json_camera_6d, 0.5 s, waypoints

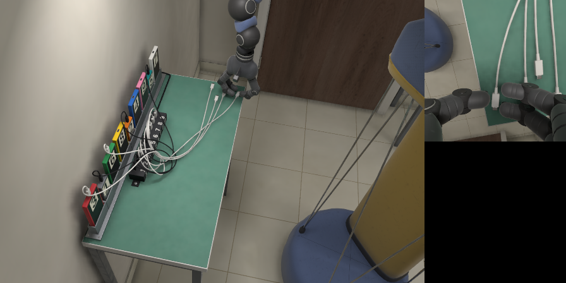R 94 -177 1492, -8 61 79, -91 -37 20, 13, tips 0 -19 158, 15 17 160, -15 17 160. Base. Camera 1889, 4 -61 -79
{"arm": {"position": [0.094, -0.177, 1.492], "rotation": [-0.413, 0.699, -0.584, -0.907, -0.372, 0.196], "gripper": 0.013, "thumb": [0.000, -0.019, 0.158], "index": [0.015, 0.017, 0.160], "middle": [-0.015, 0.017, 0.160]}, "base": [0.000, 0.000, 0.000]}

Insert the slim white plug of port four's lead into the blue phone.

{"arm": {"position": [0.094, -0.166, 1.505], "rotation": [-0.413, 0.703, -0.580, -0.907, -0.378, 0.188], "gripper": 0.014, "thumb": [0.000, -0.019, 0.159], "index": [0.015, 0.017, 0.160], "middle": [-0.015, 0.017, 0.160]}, "base": [0.000, 0.000, -0.001]}
